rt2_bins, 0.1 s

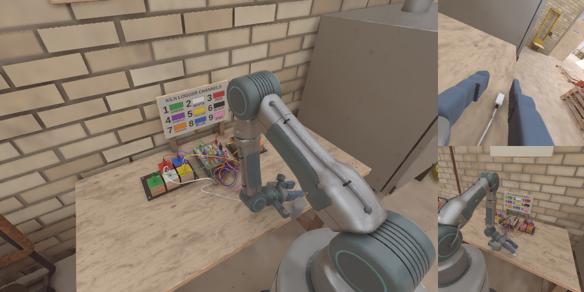R 321 -227 58, -17 -92 -37, -98 13 12, 42. Base. Camera 45 324 760, 66 -40 -64, -54 -84 -3

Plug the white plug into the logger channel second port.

0 128 128 122 128 128 121 197 128 128 128
